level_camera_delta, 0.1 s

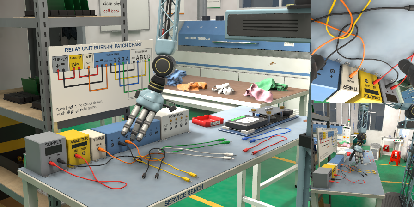R -71 440 1533, -37 93 -2, -20 -10 -98, 127, tips 0 -77 176, 30 125 157, 0 73 178, -30 121 160. Base. Camera 571, 0 21 98, 100 1 0

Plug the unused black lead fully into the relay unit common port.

R505510480496466498485t500506500i500500500m500489500r500503497 B500500500
